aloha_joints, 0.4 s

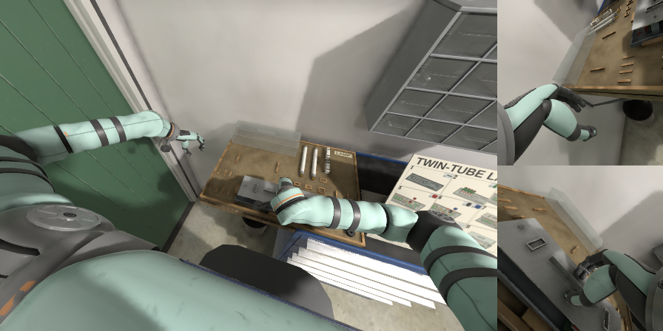R joints 54 25 -79 120 53 -121 134, 361 4 1044, 13 1 -99, 99 7 13, 30, tips 13 17 103, 20 59 104, 5 60 103. L joints 29 83 -46 100 105 -42 -8, 442 380 1058, 0 -1 -100, -82 57 0, 37, tips 13 -14 105, 20 -64 105, 6 -64 105. Torso joints 435. Base. Head 18 52. Camera 65 26 1561, 58 19 -79, 31 -95 0
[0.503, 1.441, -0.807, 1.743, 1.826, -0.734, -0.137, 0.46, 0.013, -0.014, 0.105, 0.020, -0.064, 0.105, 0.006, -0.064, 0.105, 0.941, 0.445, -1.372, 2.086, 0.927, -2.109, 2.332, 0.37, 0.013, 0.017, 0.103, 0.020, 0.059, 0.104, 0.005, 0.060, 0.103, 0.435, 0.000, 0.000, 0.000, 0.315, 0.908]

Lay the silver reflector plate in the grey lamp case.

[0.504, 1.441, -0.808, 1.745, 1.824, -0.734, -0.134, 0.47, 0.013, -0.014, 0.105, 0.020, -0.064, 0.105, 0.006, -0.064, 0.105, 0.957, 0.499, -1.342, 2.160, 0.964, -2.111, 2.289, 0.55, 0.013, 0.009, 0.105, 0.021, 0.068, 0.106, 0.005, 0.067, 0.105, 0.436, 0.000, 0.000, 0.000, 0.314, 0.908]
